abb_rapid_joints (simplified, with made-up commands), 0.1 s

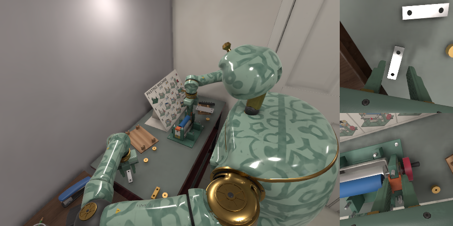R joints 91 74 -84 123 -128 106 17, 410 -332 899, 0 1 -100, -3 -100 -1, 19. L joints 90 34 -92 94 111 -99 52, 521 155 835, 0 0 -100, -63 -77 0, 39. Torso joints 260. Base. Camera 125 425 1514, 40 -69 -61, -88 -48 -3
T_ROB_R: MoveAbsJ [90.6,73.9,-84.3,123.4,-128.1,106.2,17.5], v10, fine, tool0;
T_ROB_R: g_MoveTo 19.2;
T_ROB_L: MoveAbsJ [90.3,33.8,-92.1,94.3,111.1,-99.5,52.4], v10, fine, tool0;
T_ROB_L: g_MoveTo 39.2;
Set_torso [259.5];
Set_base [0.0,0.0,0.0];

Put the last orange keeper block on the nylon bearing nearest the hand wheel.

T_ROB_R: MoveAbsJ [90.4,73.9,-84.4,123.6,-128.1,106.0,17.7], v10, fine, tool0;
T_ROB_R: g_MoveTo 34.2;
T_ROB_L: MoveAbsJ [89.5,33.8,-92.2,94.4,109.5,-98.9,51.9], v40, fine, tool0;
